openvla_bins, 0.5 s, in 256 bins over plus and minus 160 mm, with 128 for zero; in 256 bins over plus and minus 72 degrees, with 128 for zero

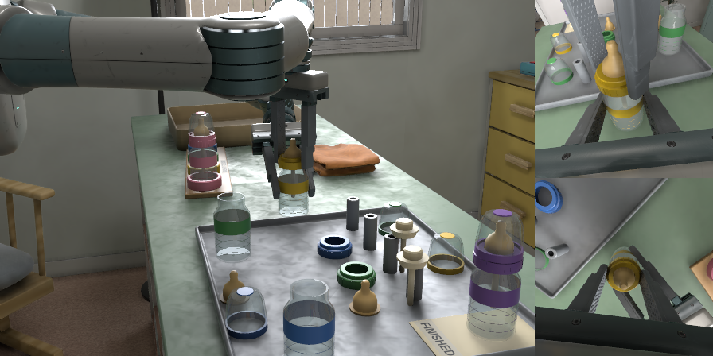R 49 -36 1167, 2 95 31, -75 -19 63, 55. L 50 22 1180, 13 74 -66, -99 6 -12, 55. Base. Camera 442, -2 -95 -31

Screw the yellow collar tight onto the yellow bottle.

128 128 129 130 229 161 93 128 128 128 128 128 128 99 128 128 128
